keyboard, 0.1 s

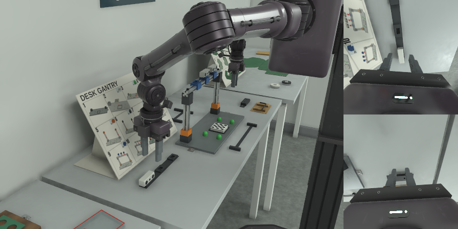R 337 526 1680, 0 100 0, 46 0 89, 24. L -54 526 924, 0 100 0, 78 0 -63, 46. Base. Camera 1399, 1 39 92, 100 -2 0

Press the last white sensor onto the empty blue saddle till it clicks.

L> a4 f10 s7 q4
